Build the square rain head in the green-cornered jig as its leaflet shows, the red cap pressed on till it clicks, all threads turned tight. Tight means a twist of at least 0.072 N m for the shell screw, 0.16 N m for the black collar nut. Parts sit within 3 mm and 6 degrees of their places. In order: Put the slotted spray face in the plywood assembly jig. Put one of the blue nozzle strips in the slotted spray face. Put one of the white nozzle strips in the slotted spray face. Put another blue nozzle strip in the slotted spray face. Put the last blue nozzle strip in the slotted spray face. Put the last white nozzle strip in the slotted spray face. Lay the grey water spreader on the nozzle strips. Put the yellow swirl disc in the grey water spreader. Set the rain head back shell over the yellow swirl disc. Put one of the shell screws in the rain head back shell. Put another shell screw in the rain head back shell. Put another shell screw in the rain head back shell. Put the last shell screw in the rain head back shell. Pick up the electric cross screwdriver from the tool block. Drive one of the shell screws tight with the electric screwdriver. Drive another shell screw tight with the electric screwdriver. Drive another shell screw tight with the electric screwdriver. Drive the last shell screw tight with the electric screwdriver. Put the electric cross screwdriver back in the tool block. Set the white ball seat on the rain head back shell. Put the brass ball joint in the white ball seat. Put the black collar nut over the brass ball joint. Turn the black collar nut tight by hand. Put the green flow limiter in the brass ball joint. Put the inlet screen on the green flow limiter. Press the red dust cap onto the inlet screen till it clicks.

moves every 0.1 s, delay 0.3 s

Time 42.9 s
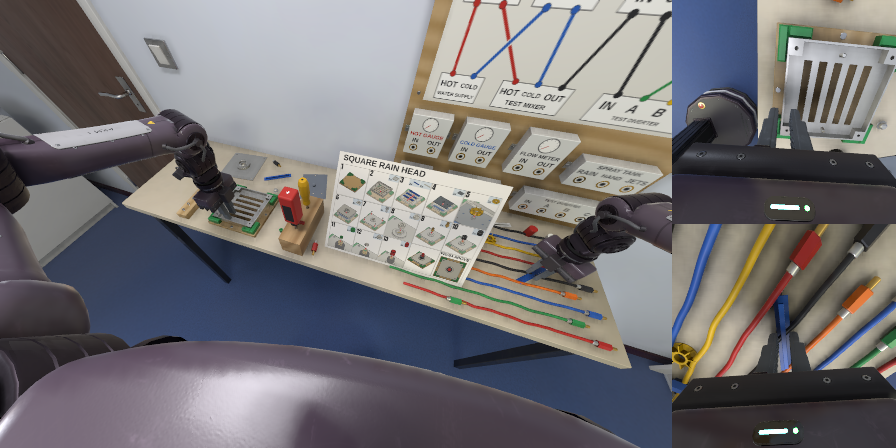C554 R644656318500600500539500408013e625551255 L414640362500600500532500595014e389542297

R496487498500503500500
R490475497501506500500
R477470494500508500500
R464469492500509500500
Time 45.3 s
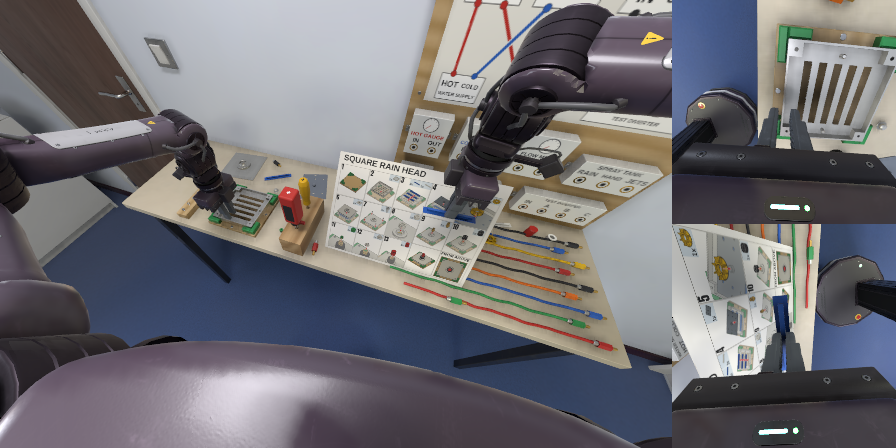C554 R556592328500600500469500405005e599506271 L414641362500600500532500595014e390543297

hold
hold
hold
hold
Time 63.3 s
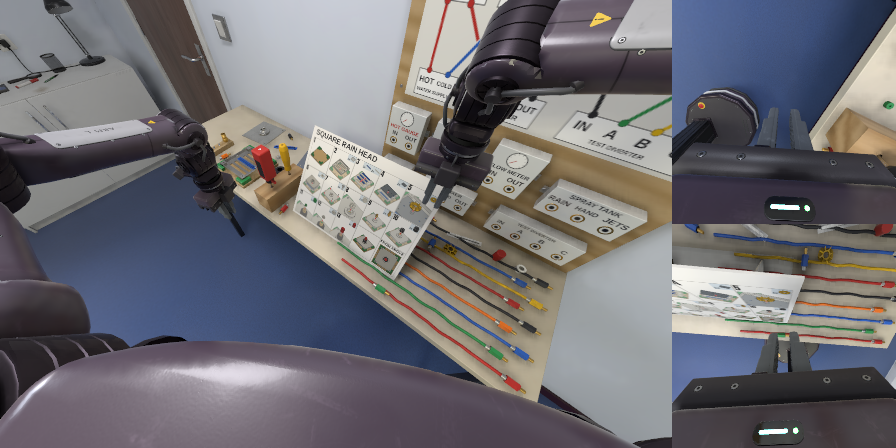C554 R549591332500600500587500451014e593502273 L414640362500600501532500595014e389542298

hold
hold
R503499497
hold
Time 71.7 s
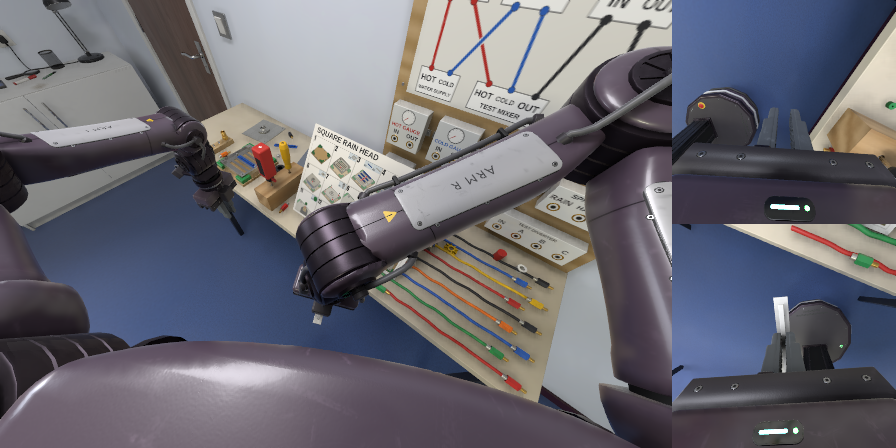C554 R492622291489598516597514478005e565527299 L415639362500600500532500595014e390542297

B501501500
B502504498
B504509497
B507514495
B510519494
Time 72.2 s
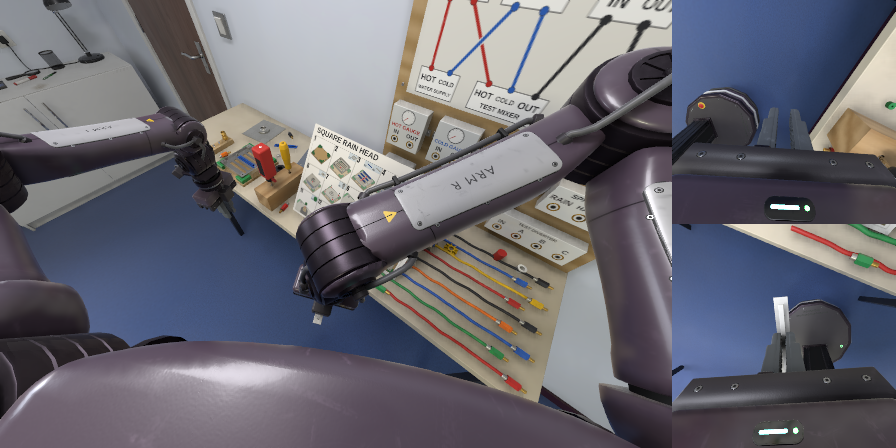C554 R492622291489598517597514478005e564527300 L415639362500600500532500595014e390542297

B512524493
B515528491
B517532489
B519536488
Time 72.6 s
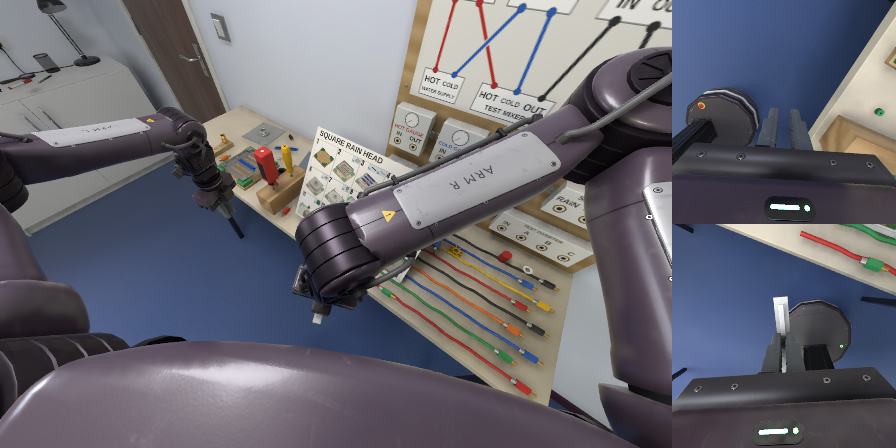C554 R492622291489598517597514478005e564527300 L414639362500600500532500595014e390542298

B520540487
B522543486
B524546485
B526549484
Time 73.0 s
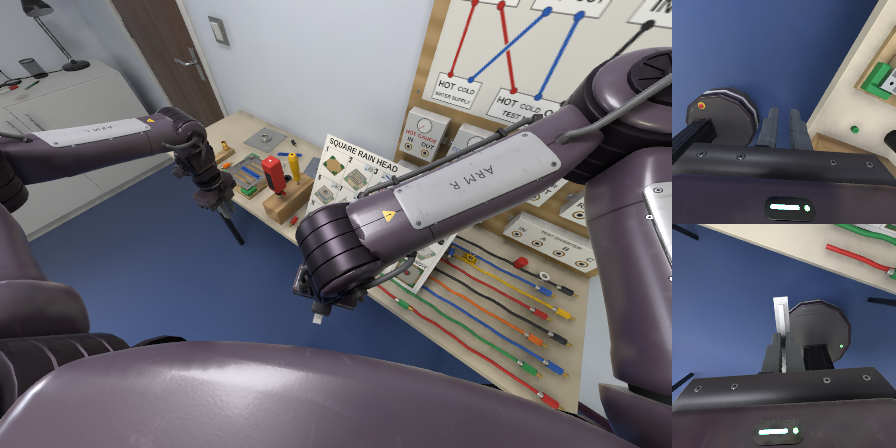C554 R492622291489598517597514478005e564527300 L415639362500600500532500595014e390542297

B527552483
B528554483
B530555482
B530557482
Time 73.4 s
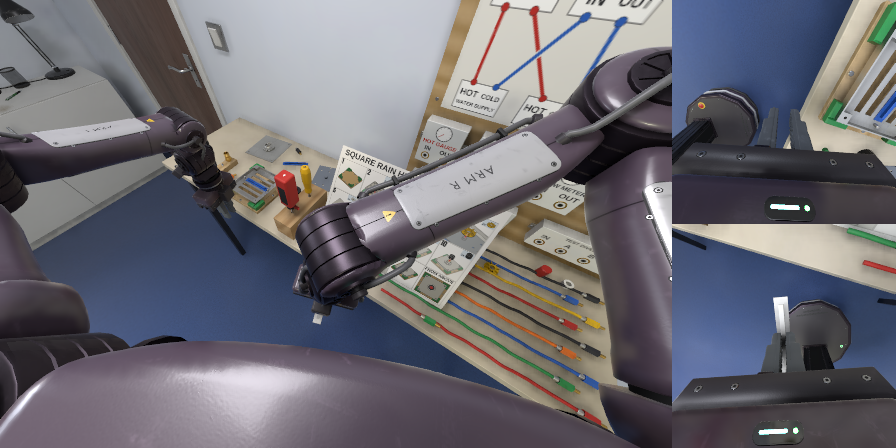C554 R492622291490598517597514478005e564527300 L415639362500600500532500595014e390542297

B531558481
B531559481
B531559481
B531559481
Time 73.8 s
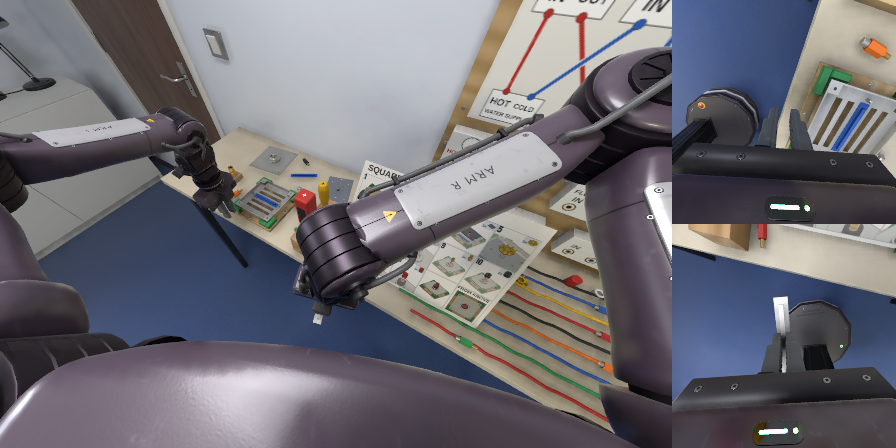C554 R492622291490598517597514478005e564527300 L415639362500600500532500595014e390542297

B531558481
B530557481
B529555482
B529554482
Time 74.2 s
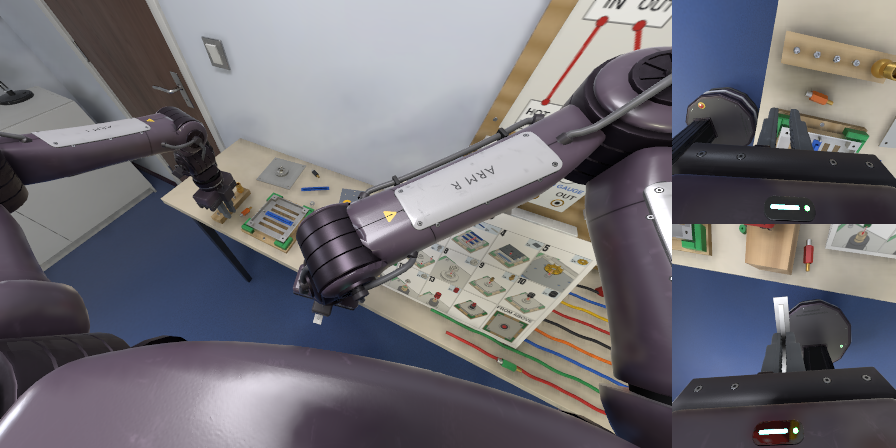C554 R492622291490598517597514478005e565527299 L415639362500600500532500595014e390542297

B528552483
B526550484
B524547485
B523544485
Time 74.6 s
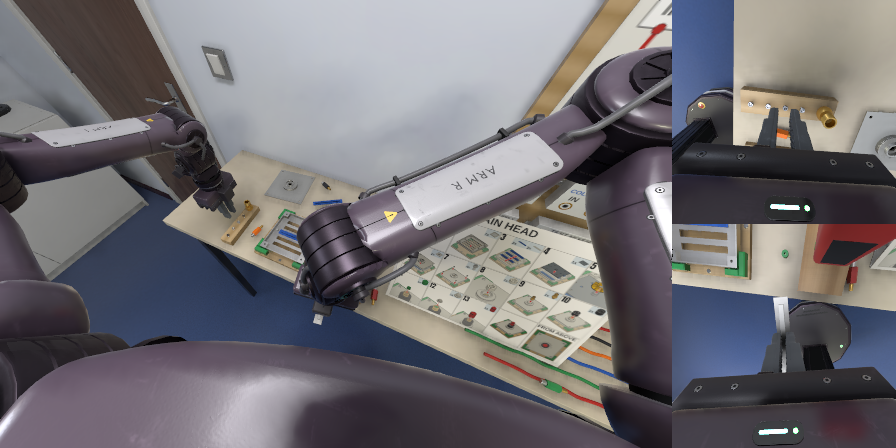C554 R492622291490598517597514478005e565527299 L415639362500600500532500595014e390542297

B521540487
B519537488
B517533489
B515529490
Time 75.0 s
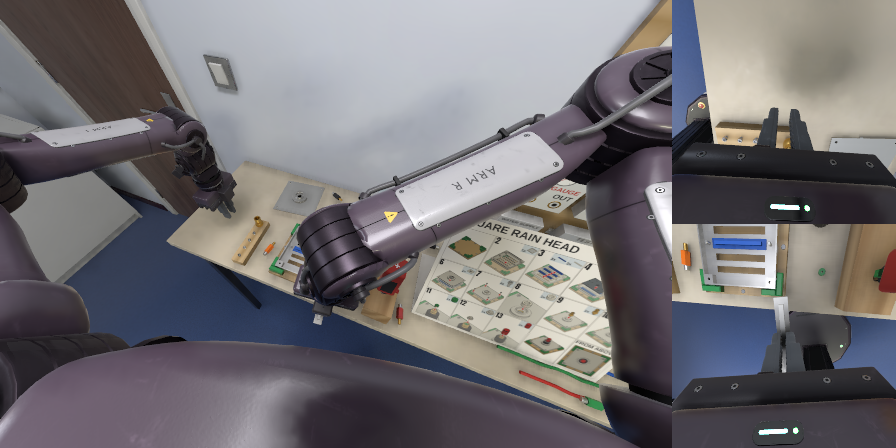C554 R493622291490598516597514478005e565527299 L415639362500600500532500595014e391542297

B513525492
B511520494
B508515495
B505511497
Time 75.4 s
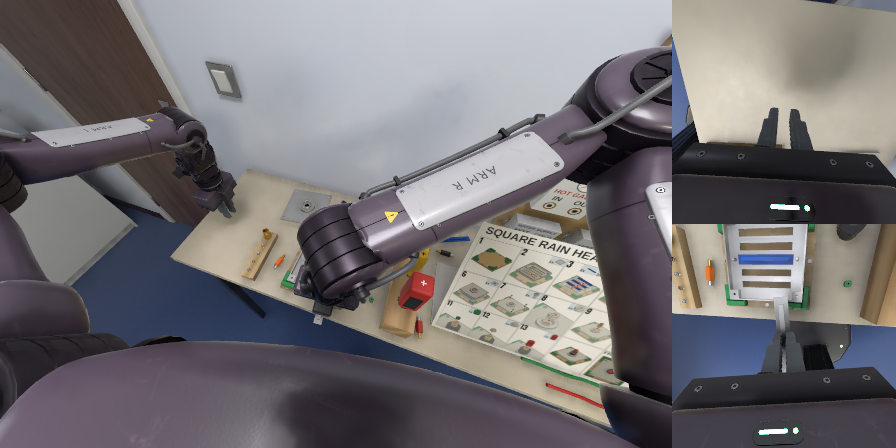C554 R493622291490598516597514478005e565527299 L415639362500600500532500595014e391542297

B503506498
hold
hold
hold
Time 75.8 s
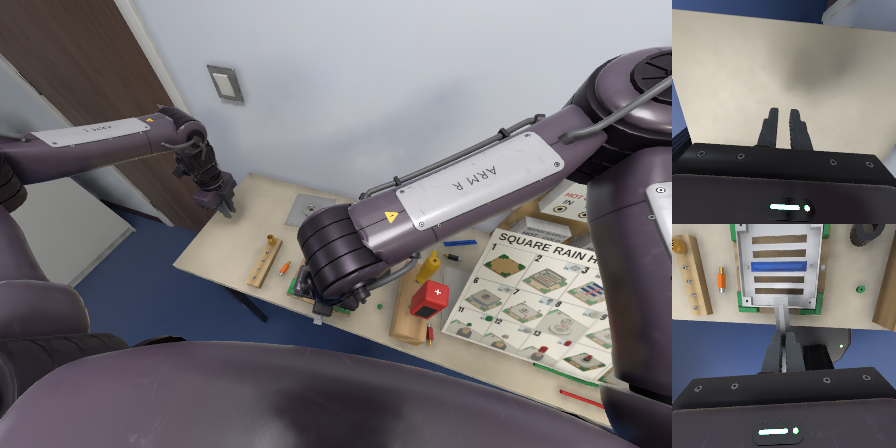C554 R493622291490598516597514478005e565527299 L415639362500600500532500595014e391542297

hold
hold
R500500502500493499500
R500500504500486499500
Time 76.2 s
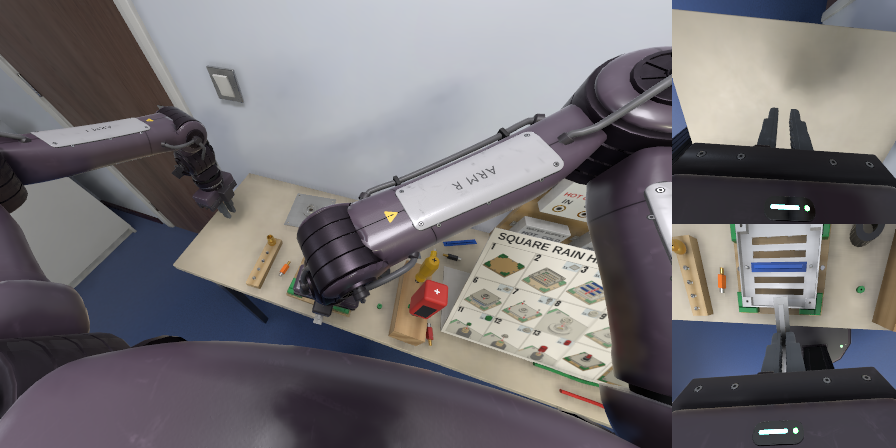C554 R492622291489598517596514478005e564527300 L415639362500600500532500595014e390542297

R501502506500483499500
R501505507500483499500
R500507509500484499500
R500508510500484498500
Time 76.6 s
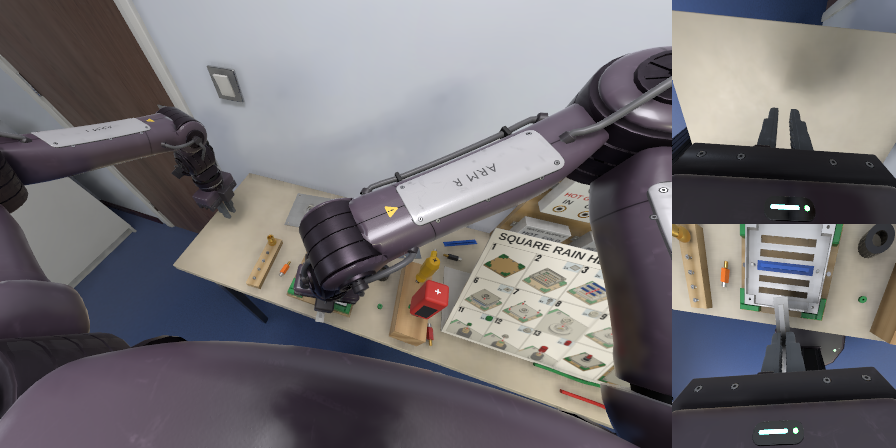C554 R492623293488598515599512495005e566527299 L415639362500600500532500595014e390542297

R500509511501483498500
R500511511501483499500
R500511512501484499500
R500511512501484499500
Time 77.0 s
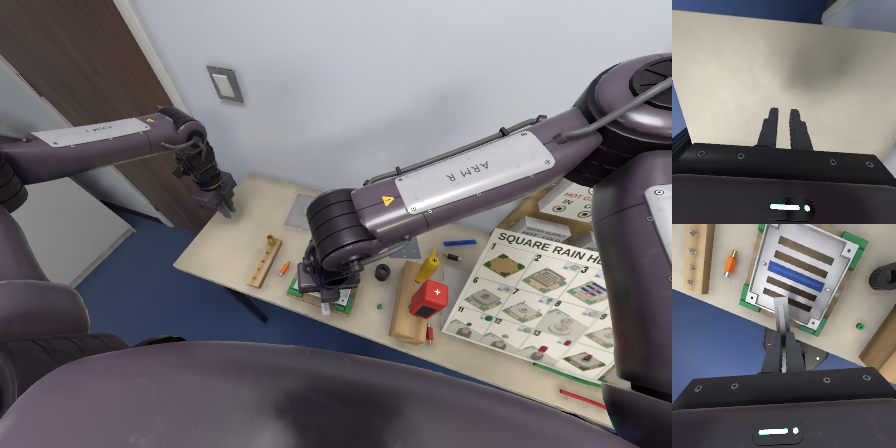C554 R492627298488599512598510520005e567529299 L415639362500600500532500595014e390542297

R500511511501483499500
R500511510501483499500e495501501
R500511510501484499500e494500501
R500510510501484499500
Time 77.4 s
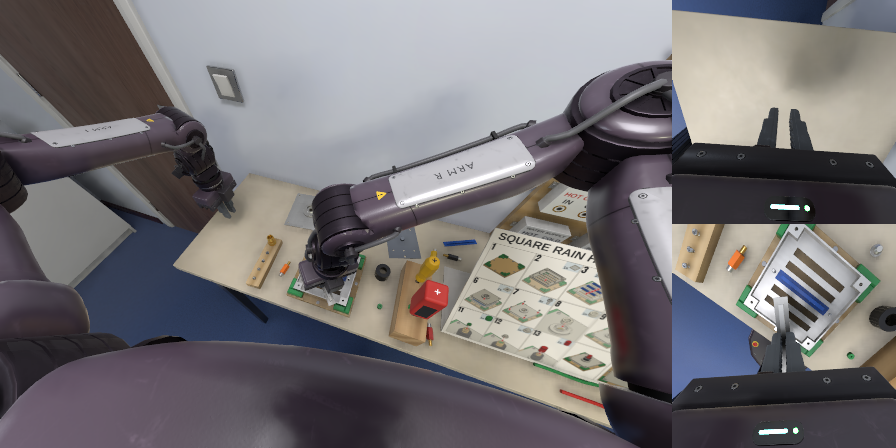C554 R491632304487599509589508544005e567530300 L415639362500600500532500595014e390542297

R500509509501483499500
R501508508501483499500
R501508507501484499500
R500508507502484499500
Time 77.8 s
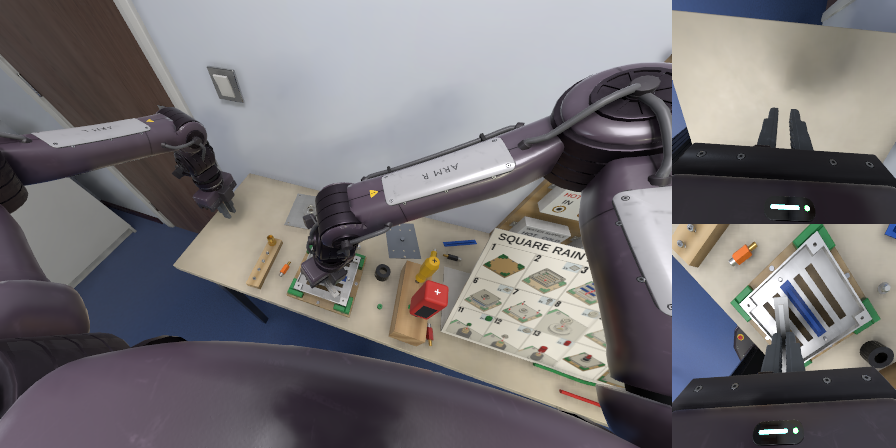C554 R491637308487599507575505565005e564531300 L415640362500600500532500595014e390542297

R500507505502483499500
R501507503501484499500
R501507501501484499500
R501507500502484500500
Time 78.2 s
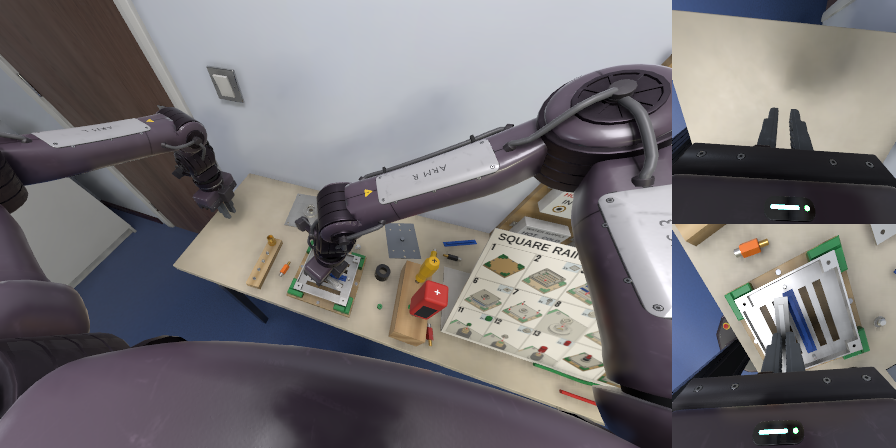C554 R491641312487599506556502583005e562531301 L415640362500600500532500595014e390542297

R501508499502487500500
R501508498501491500500
R500505498
R501501499500499500500
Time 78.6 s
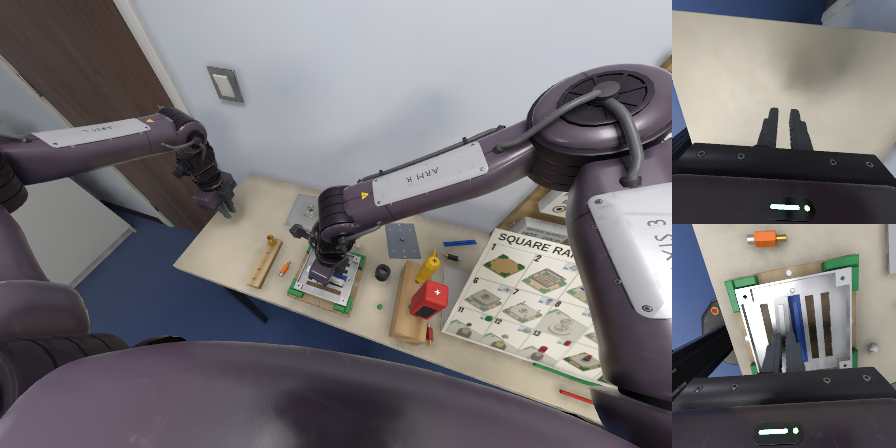C554 R491644312487599505536500593005e560531301 L415640362500600500532500595014e390542297

hold
hold
hold
hold
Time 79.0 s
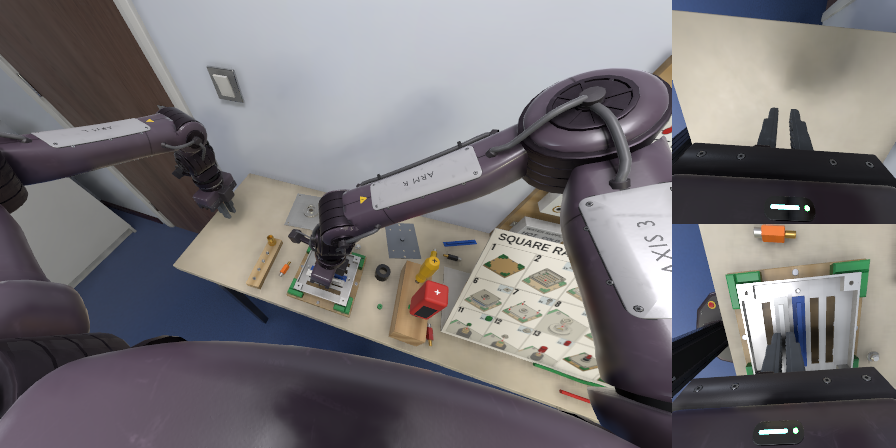C554 R491646312487599504532500595005e560532301 L415640362500600500532500595014e390542297

R501501499
R501502499500499500500
R501502498
R501503498
R501506499
R501508499
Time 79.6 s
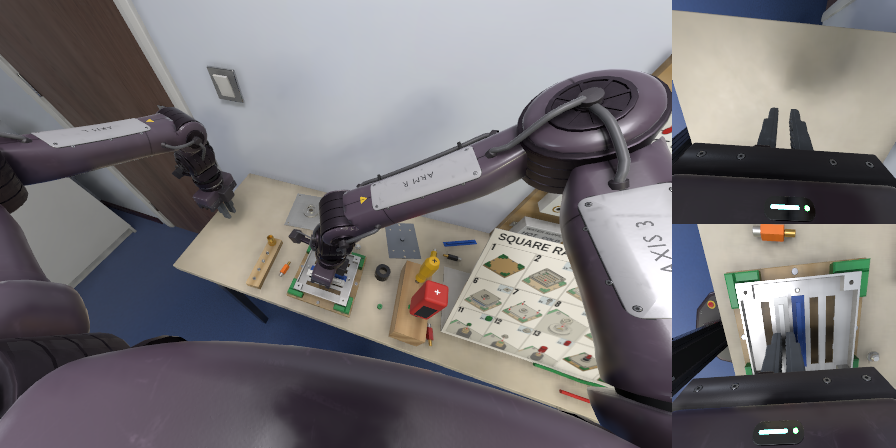C554 R491647312487599504532500595005e559532301 L415640362500600500532500595014e390542297

R501508498
R501507498
hold
hold
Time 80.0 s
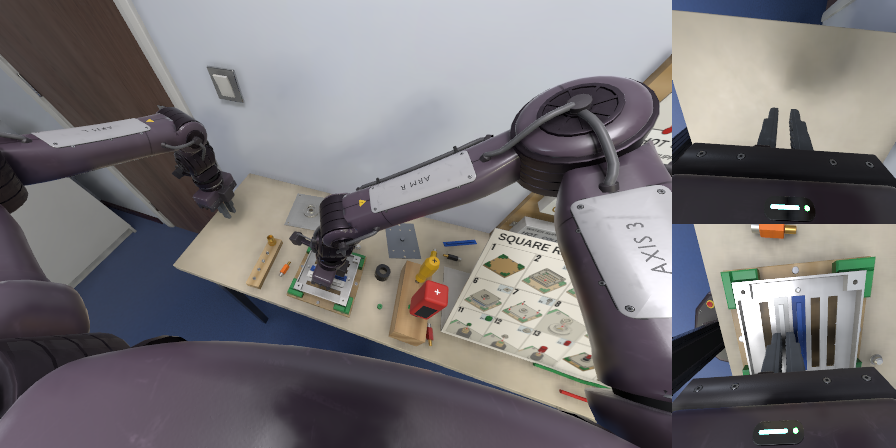C554 R491650312487599504532500595005e559535302 L415640362500600500532500595014e390542297

hold
hold
R501500499501500500510
R501500499501500500509
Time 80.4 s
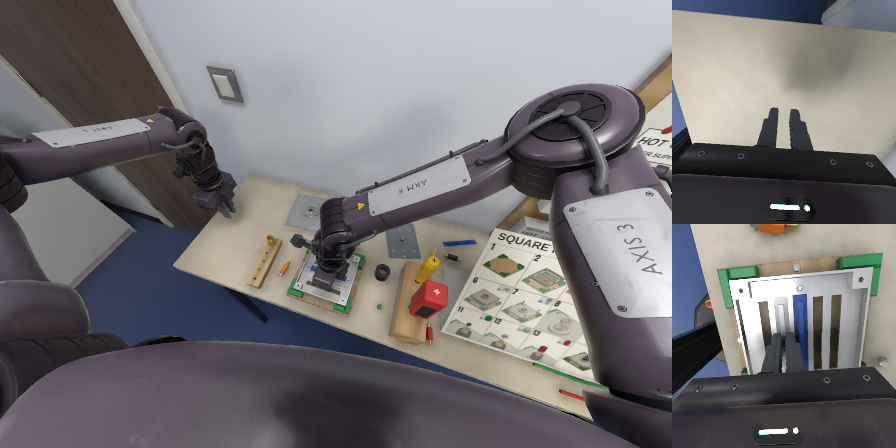C554 R491651312487599504532500595005e558535302 L415640362500600500532500595014e390542297

hold
hold
hold
hold
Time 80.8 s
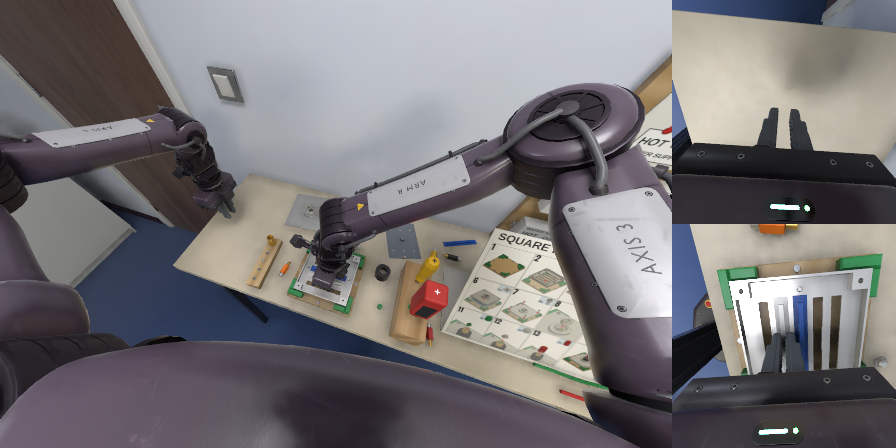C554 R491651312487599505532500595007e558535302 L415640362500600500532500595014e390542297

R501498499 L503498499
R504489501500499500500 L512494498500497500500
R510481504499498500500 L524491498500494500500
R524484512499497499500e515485495 L536492498500493500500
R536491521500496498500e519486494 L545496497500494500500
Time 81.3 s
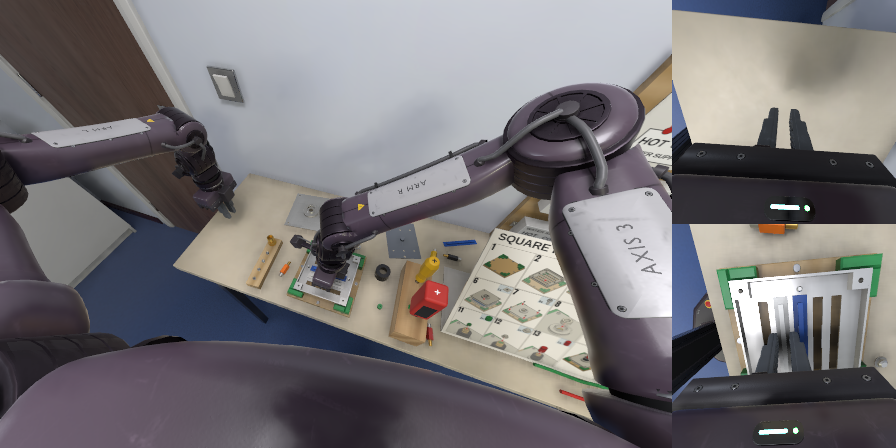C554 R491650312487599505531500595014e559534301 L416639362500600500532500595014e391542297

R543495526500495498500e522490494 L550500497500494500500
R544497527499495499500e523495494 L552502498500493500500
R544498527499495499500e528505495 L552502497500493500500
R544499526500495499500e530514496 L551502497500493500500
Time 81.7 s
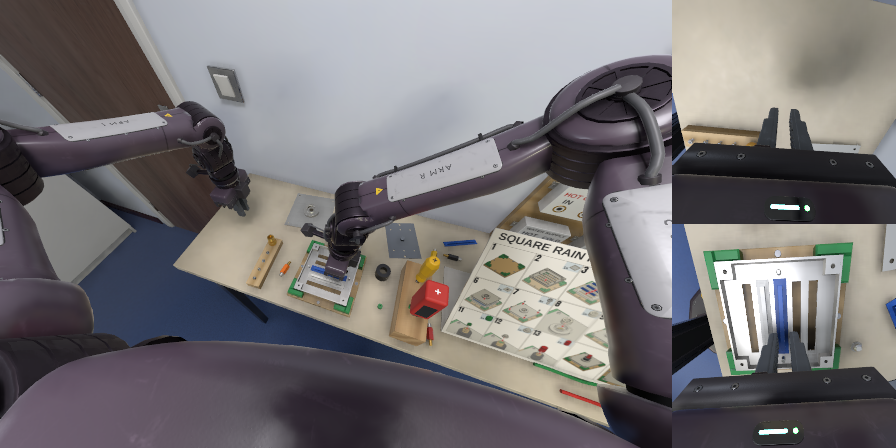C554 R503644319489599503526500596014e568527299 L432637362500600500522499598014e397541303

R546499524500495498500e530515495 L552502497500493500500
R548499522500495498500e527512493 L552503497500493500500
R549499519500495498500e526514492 L552503497500494500500
R550499516500496498500e525514491 L552503497500494500500
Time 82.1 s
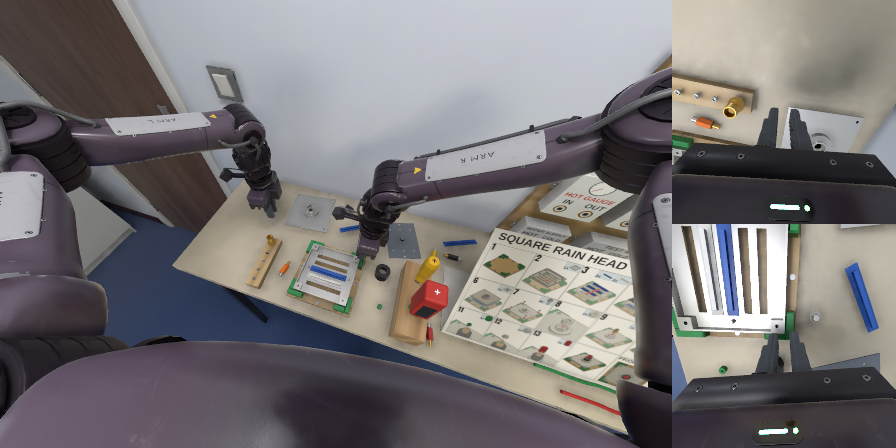C554 R522644332491600502519500598014e581531296 L454638361500600500511500599014e409543311

R550499513500496498500e523510490 L552502497500493499500
R551498510500495498500e521508489 L551503497500493499500e545500511
R551498507500495498500e520507488 L551503498501493500500e549499509
R552498505500495498500e521508487 L551502498501494500500e548505505
